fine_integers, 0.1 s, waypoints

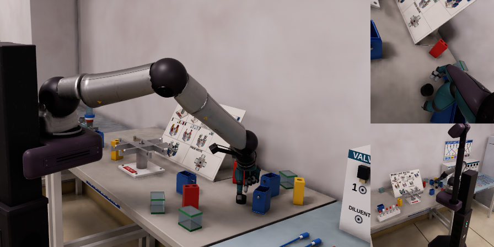R 531 -341 37, 0 0 -100, 91 41 0, 64, tips 15 6 124, 24 84 125, 6 85 125, -10 40 66, -21 39 60. Base. Camera -640 -1048 589, 75 62 -23, 64 -77 3
53117,-34102,3702,-17090,-26359,-13,6360,1530,613,12450,2357,8444,12545,600,8504,12549,-979,4009,6605,-2137,3865,5987,0,0,0

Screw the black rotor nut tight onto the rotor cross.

53104,-34118,2437,-17075,-26328,-16,5126,1531,1414,12477,2358,7979,12540,602,8030,12545,-984,4005,6595,-2115,3861,5993,14,1,1
